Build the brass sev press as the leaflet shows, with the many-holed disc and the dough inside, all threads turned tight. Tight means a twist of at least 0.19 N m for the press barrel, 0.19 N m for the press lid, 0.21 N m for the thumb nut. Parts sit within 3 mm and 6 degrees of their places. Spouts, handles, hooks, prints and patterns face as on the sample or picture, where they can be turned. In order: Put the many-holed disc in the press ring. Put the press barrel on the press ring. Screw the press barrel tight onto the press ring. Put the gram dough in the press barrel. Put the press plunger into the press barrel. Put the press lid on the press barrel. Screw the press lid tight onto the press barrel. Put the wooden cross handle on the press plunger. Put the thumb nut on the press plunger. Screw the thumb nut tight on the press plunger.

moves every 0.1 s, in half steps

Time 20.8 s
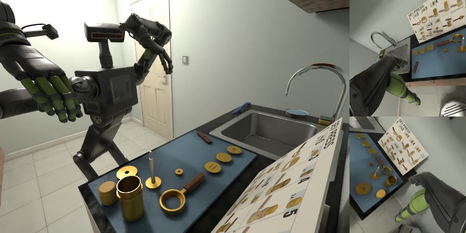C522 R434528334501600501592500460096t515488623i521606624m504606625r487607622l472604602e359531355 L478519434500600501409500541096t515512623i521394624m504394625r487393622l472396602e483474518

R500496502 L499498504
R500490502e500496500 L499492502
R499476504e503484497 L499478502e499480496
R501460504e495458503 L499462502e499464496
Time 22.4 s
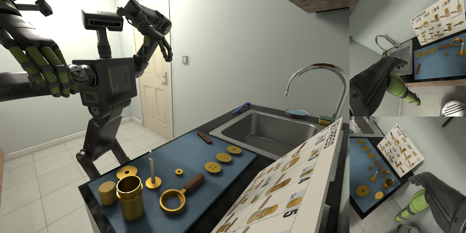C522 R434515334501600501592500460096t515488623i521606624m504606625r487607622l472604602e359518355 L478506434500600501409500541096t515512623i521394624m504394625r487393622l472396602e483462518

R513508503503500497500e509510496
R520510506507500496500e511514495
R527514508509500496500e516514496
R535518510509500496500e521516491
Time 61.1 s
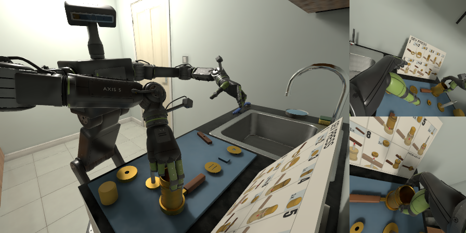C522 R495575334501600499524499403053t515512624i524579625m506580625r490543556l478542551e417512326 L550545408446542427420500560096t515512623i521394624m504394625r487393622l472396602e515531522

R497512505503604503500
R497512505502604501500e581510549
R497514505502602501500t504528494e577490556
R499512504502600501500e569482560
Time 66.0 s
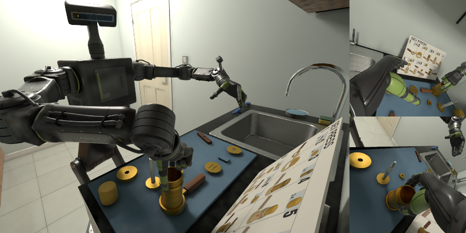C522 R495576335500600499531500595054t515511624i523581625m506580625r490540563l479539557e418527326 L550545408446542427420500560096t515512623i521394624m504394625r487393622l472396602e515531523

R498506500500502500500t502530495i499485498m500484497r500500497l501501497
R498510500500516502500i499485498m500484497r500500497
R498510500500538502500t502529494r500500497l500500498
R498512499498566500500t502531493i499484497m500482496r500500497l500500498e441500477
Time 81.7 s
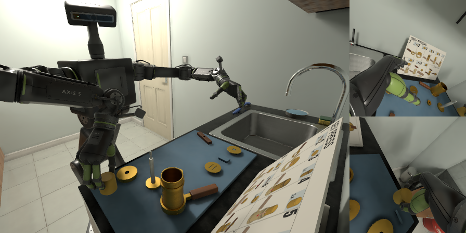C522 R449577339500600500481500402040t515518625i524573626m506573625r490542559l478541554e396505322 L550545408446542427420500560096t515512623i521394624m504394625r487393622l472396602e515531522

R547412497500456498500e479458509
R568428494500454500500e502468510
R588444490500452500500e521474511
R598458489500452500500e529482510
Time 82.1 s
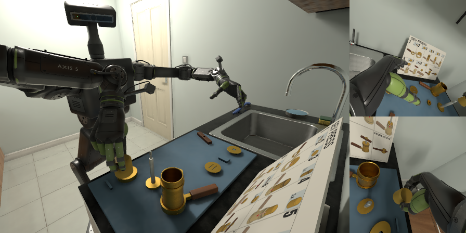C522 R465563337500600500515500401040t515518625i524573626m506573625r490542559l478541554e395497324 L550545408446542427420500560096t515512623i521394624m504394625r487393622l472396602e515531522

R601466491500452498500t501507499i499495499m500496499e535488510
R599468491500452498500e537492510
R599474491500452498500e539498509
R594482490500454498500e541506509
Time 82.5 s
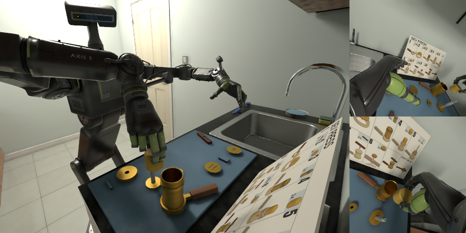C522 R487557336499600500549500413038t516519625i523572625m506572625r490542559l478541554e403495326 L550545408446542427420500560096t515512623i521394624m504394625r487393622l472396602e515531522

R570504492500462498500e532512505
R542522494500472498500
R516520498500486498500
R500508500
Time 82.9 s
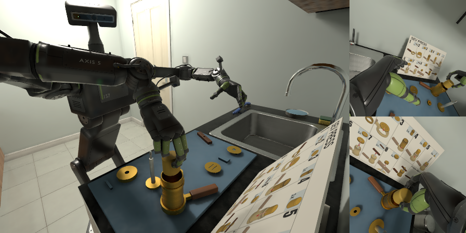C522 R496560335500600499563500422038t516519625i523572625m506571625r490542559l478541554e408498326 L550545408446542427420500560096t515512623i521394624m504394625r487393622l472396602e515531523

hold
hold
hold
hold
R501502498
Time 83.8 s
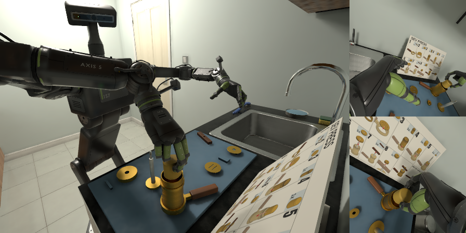C522 R496562334500600500563500422037t516519625i523572625m506571625r490542559l478541554e408499326 L550545408446542427420500560096t515512623i521394624m504394625r487393622l472396602e515531523

R496536501
R496532501
R498516500
R498504500
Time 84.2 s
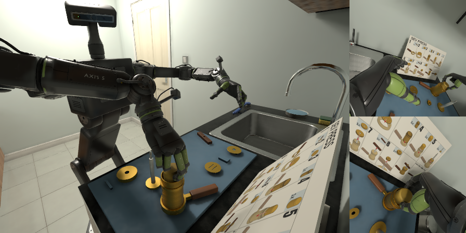C522 R496569334500600500563500422037t515519624i523572625m506571625r490542559l478541554e409502326 L550545408446542427420500560096t515512623i521394624m504394625r487393622l472396602e515531523

hold
hold
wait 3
R499496502
hold
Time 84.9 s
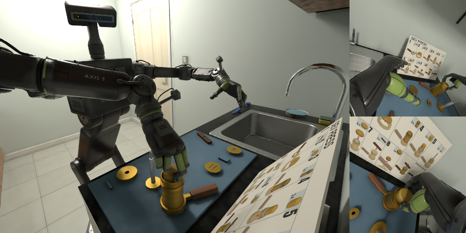C522 R496570334500600500563500422037t515519624i523572625m506571625r490542559l478541554e409502326 L550545408446542427420500560096t515512623i521394624m504394625r487393622l472396602e515531523

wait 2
Rt501503500i500498500m500499500
Rt500499500i500499500m500499500
Rt500498500i500502500m500502500
Rt500496500i500505500m500504500
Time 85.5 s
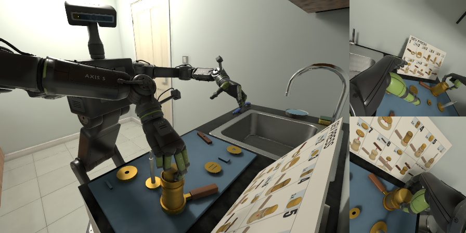C522 R496569334500600500563500422040t515517625i523573625m506572625r490542559l478541554e410502326 L550545408446542427420500560096t515512623i521394624m504394625r487393622l472396602e515531523

Rt500490500i500512500m500512500r500499502l500500501
Rt500491500m500511500r500500502l500500502
Rt500494500r500500502l500500503
Rt500499500r500500502l500500503
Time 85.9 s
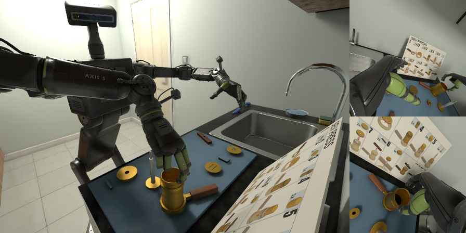C522 R496569334500600500563500422060t515509625i523584625m506584625r490542561l478541556e409502326 L550545408446542427420500560096t515512623i521394624m504394625r487393622l472396602e515531523

Rm500501500
Rr499500502l500500502
R496498501r499500502
hold
Rr500500502l500499501
hold
R498482500r500499501
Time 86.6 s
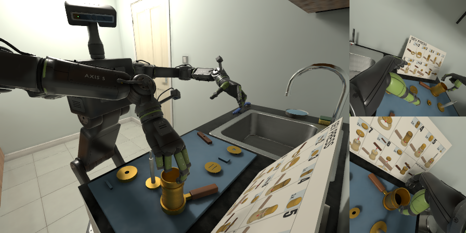C522 R496569334500600500563500422060t515509625i523584625m507584625r490541565l478540559e409502326 L550545408446542427420500560096t515512623i521394624m504394625r487393622l472396602e515531522

R498454500r500499501l501499501e495478505
R498450500e493474506
R496472501
hold
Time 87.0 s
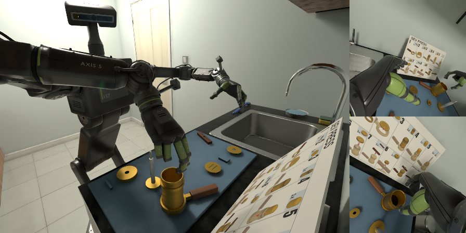C522 R496562334500600499563499422060t515509625i523584625m507584625r490540566l479539560e408498326 L550545408446542427420500560096t515512623i521394624m504394625r487393622l472396602e515531523

hold
hold
hold
R490486509500484500500t500505500i500494500m500494500
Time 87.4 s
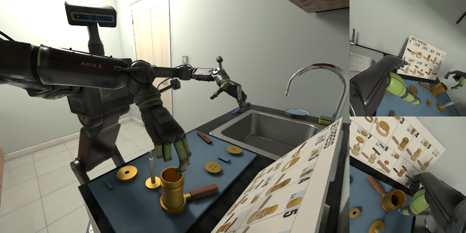C522 R496562334500600500563500422060t515509625i523584625m507584625r490540566l479539560e408498326 L550545408446542427420500560096t515512623i521394624m504394625r487393622l472396602e515531522

R480476521500468500500t500511500i500488500m500488500
R464482539501454498500t500511500i500488500m500488500
R450496557501444498500t500511500i500488500m500488500
R444508567500438500500t500509500i500495500m500495500
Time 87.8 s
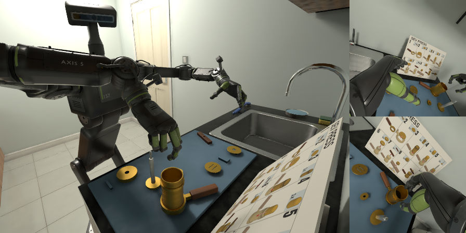C522 R491559340500600500581500441039t515519625i523573625m506573625r490540566l479539560e397500323 L550545408446542427420500560096t515512623i521394624m504394625r487393622l472396602e515531523

R446512566500438500500t500503500i500496500m500496500e446514490
R455512554502450500500i500499500m500499500
R468508538502464500500t501504498i500496499m500496499r500500499l500500499
R484504520500480500500t500501500i500499500m499500500r501500500
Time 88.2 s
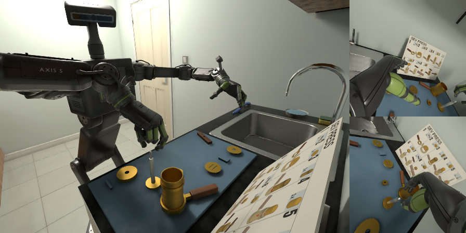C522 R480562353501600500598499480028t515525624i523567625m506567625r490540566l479539560e388503321 L550545408446542427420500560096t515512623i521394624m504394625r487393622l472396602e515531522

Rt500502500m500500501
R498500500m500501501r500500501
Rl501500501
R496498501
hold
R498506500
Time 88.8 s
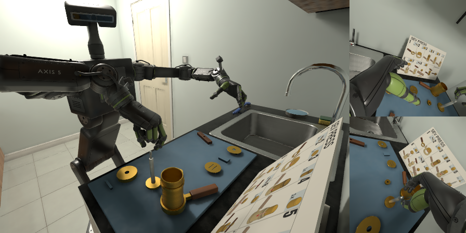C522 R479562354500600500599500483026t515526624i524567625m506567626r490540566l479539560e387503321 L550545408446542427420500560096t515512623i521394624m504394625r487393622l472396602e515531522

R498522499
R497536497
R497538497
R497538497
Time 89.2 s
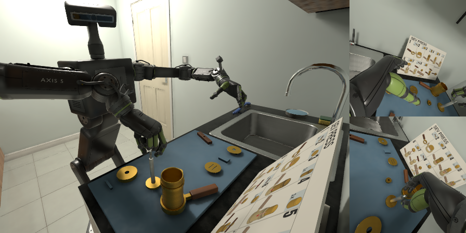C522 R479568354500600500599500483026t515526624i524567625m506567626r490540566l479539560e388506321 L550545408446542427420500560096t515512623i521394624m504394625r487393622l472396602e515531522

R496538499
R496532499500502500500
R498522499
R498510500500500500500
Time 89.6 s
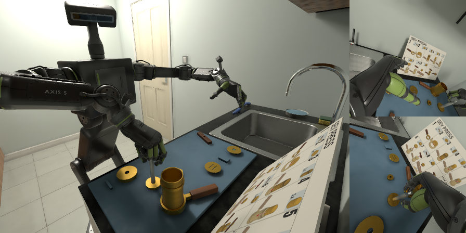C522 R479576353500600500598500482026t515526624i524567625m506567626r490540566l479539560e389510320 L550545408446542427420500560096t515512623i521394624m504394625r487393622l472396602e515531522

hold
R498498500
Re502490501
hold
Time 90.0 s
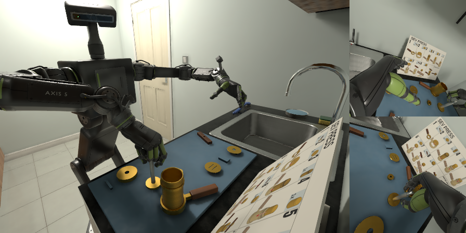C522 R479576353500600500598500482026t515526624i524567625m506567626r490540566l479539560e389509320 L550545408446542427420500560096t515512623i521394624m504394625r487393622l472396602e515531522

hold
hold
R499500502t500505500i500495500m500494500
hold
Rt500505500i500495500m500494500
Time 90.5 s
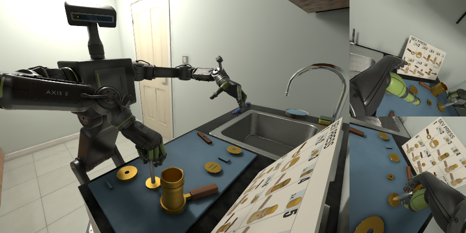C522 R479577353500600500598500483019t515530625i524564626m506563626r490540566l479539560e389509320 L550545408446542427420500560096t515512623i521394624m504394625r487393622l472396602e515531522

Rt500505500i500494500m500494499
Rt500505500i500495500m500494500
Rt500505500i500494500m500494500
Rt500500499i500494500m500495500
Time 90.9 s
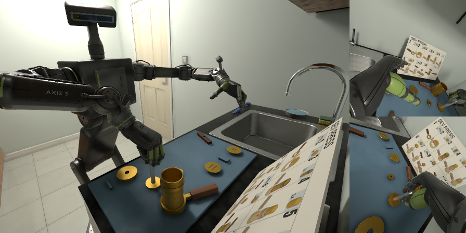C522 R479577353500600500598500483008t515534625i524558626m506557626r490540566l479539560e389509320 L550545408446542427420500560096t515512623i521394624m504394625r487393622l472396602e515531522

Rt500502499i500499499m500499499
Rt500507498i499497498m500497498r500500499l500500499
Rt501514496i499496498m500496497r500500497l500500497
R498494500t502517495i499493498m499493497
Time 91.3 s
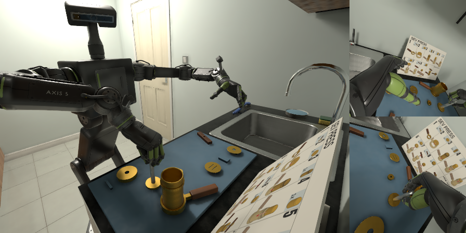C522 R479577353500600500598500483006t515535624i524557625m507556625r490540565l479539559e389509320 L550545408446542427420500560096t515512623i521394624m504394625r487393622l472396602e515531522

R498486500r500500497l501500497
R499470502t501514495r500500497l501501497
R499452502500498500500t501513496i497491497r500500497
R499426502500492500500i497491496r500500497l500500498
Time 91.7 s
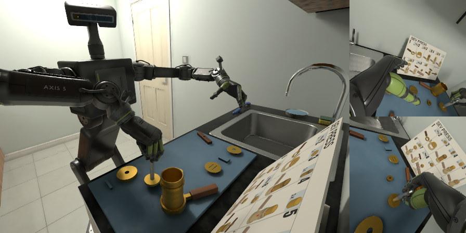C522 R479572353500600500599500483003t515537624i525558626m505554625r490540562l479540555e388507321 L550545408446542427420500560096t515512623i521394624m504394625r487393622l472396602e515531522

R501404498500484500500t501512496r500500497l500500498
R508396490500480500500
R518400479500478500500m500496498r500501497l500501498e500470508
R532414462502478500500e514476507
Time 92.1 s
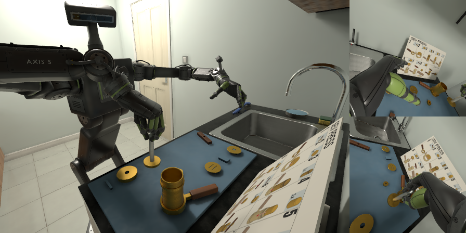C522 R481552351500600500600500496004t515537624i524557625m505553625r490540559l479540553e385501322 L550545408446542427420500560096t515512623i521394624m504394625r487393622l472396602e515531522

R545428446500478500500e530484505
R553446436500478500500r500501499l500501499e544494504
R557462435500478498500e552502504
R542494451500482498500e544510502
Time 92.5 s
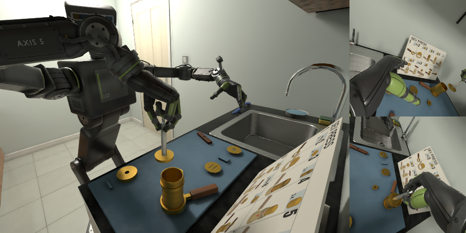C522 R493540338500600501599500512004t515537624i524557625m505553625r490541557l478541552e393499323 L550545408446542427420500560096t515512623i521394624m504394625r487393622l472396602e515531522

R522516472500488498500t500513495r499501499l500501499
R506514488
hold
hold
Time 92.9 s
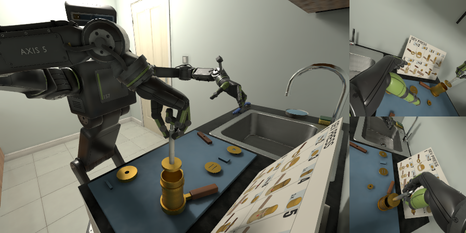C522 R496543334500600501598500518004t515537624i524557625m505553625r490542556l478542551e396501323 L550545408446542427420500560096t515512623i521394624m504394625r487393622l472396602e515531523

R498496500498500500500
hold
R499500502
R497512503498500499500
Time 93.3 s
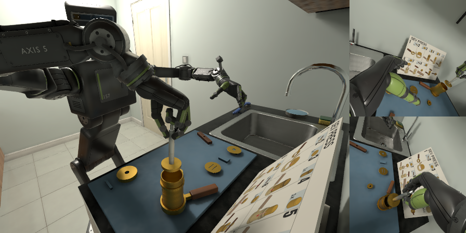C522 R496543334500600500598500518004t515537624i524557625m505553625r490542556l478542551e397501323 L550545408446542427420500560096t515512623i521394624m504394625r487393622l472396602e515531523

R497526503495500497500
R497528503i498490497m501497499r500501500
R499520502498500499500
R498514500
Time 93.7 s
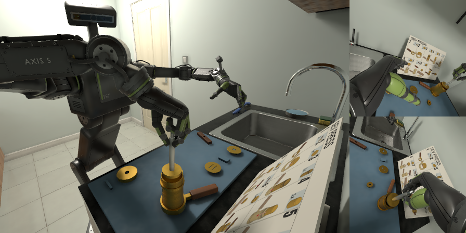C522 R496549334501600498598499518004t515537624i524557626m506554625r490543556l478542551e396503322 L550545408446542427420500560096t515512623i521394624m504394625r487393622l472396602e515531523

R498512500
R496510501
R496508501
R496504501
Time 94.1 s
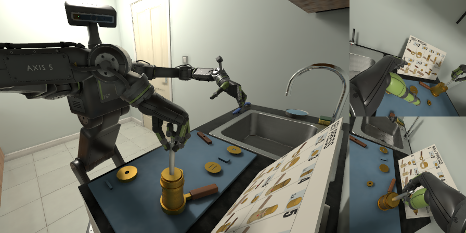C522 R496552334501600497598499518004t515537624i524557626m506554625r490543556l478542551e396504322 L550545408446542427420500560096t515512623i521394624m504394625r487393622l472396602e515531523

hold
hold
R499514502
R499530502
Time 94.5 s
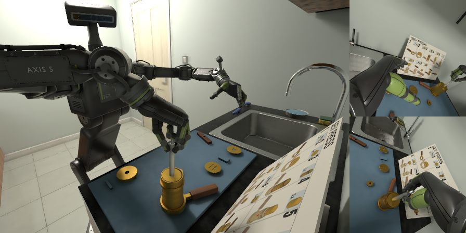C522 R496553334502600497598499518004t515537624i524557626m506554625r490543556l478542551e396505322 L550545408446542427420500560096t515512623i521394624m504394625r487393622l472396602e515531523

R496540501e506508499
R498536500t500512496i497489496
R498526500
R497514503
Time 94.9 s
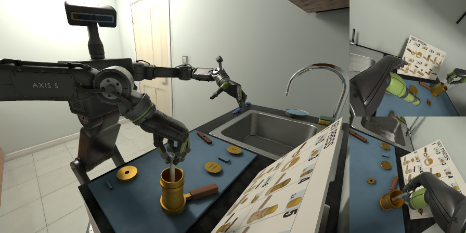C522 R496561334501600497598499518004t515537624i524557626m506554625r490543556l478542551e396507321 L550545408446542427420500560096t515512623i521394624m504394625r487393622l472396602e515531523

R497504503
hold
R498498500
hold
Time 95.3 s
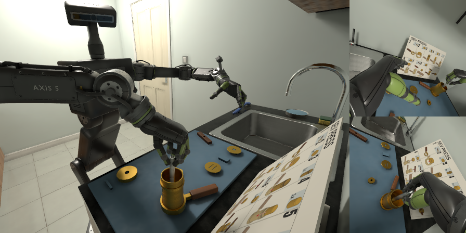C522 R496562334502600497598499518004t515536624i524557626m506554625r490543556l478542551e396508321 L550545408446542427420500560096t515512623i521394624m504394625r487393622l472396602e515531523

Rt500510497i498492497m500498499
Rt500503499i499497499m500499500
Rt500499500i500501500m500501500
Rt500497500i500503500m500504500
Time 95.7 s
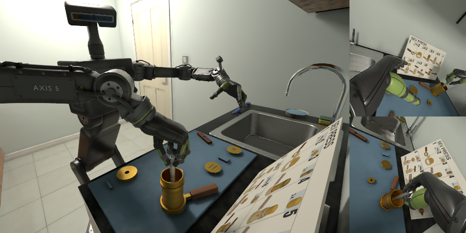C522 R496562334501600497598499518006t515535624i524558626m506554625r490543556l478542551e396508321 L550545408446542427420500560096t515512623i521394624m504394625r487393622l472396602e515531522

Rt500495500i500505500m500506500
Rt500483499i501514499m500519499r500498503l500498504
Rt500469499i500526500m500529500r500497504l500499503
Rt500464499i499530500m500533500r500498506l501498506
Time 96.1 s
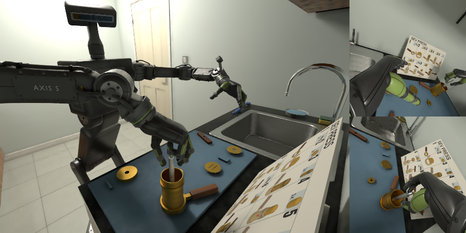C522 R496562334501600497598499518037t515519624i525572626m506571625r490541559l478541553e396508321 L550545408446542427420500560096t515512623i521394624m504394625r487393622l472396602e515531522

Rt500473500i499526500m500528501
Rt500487500i499517499m500518500l500500503
Ri500509499r500500502l500500502
Rr500500502l500500502
